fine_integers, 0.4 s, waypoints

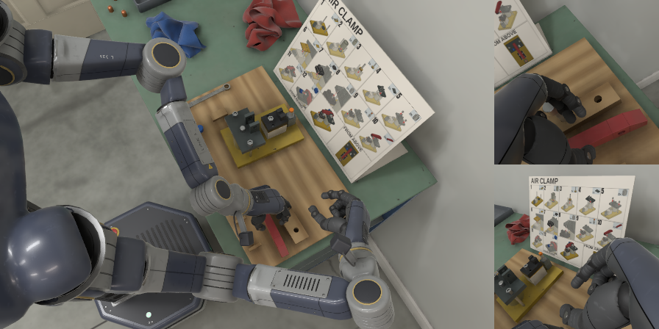R 494 -275 258, -24 73 -64, 95 32 0, 11, tips 16 29 124, 15 66 125, 6 44 74, -10 40 66, -21 39 60. L 416 -225 70, -2 -23 -97, -100 6 0, 34, tips 15 -22 125, 24 -71 125, 7 -72 125, -10 -40 67, -21 -39 60. Base. Camera 267 -411 1049, 16 33 -93, 88 -48 -2
49438,-27535,25789,-13761,-19088,-6473,1126,1553,2867,12419,1515,6615,12515,621,4372,7414,-954,4019,6615,-2106,3868,5987,41618,-22480,6978,20305,-21591,2298,3412,1527,-2227,12469,2378,-7105,12548,653,-7173,12496,-986,-4007,6658,-2145,-3885,5958,0,0,0

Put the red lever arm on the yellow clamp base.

49440,-27546,25781,-13757,-19114,-6464,1119,1542,2872,12421,1457,6602,12505,614,4391,7430,-958,4036,6613,-2132,3917,5932,41566,-23367,3462,20303,-21583,2312,3407,1536,-2233,12470,2377,-7114,12548,651,-7177,12492,-1072,-4011,6610,-2119,-3875,5947,2,7,-2
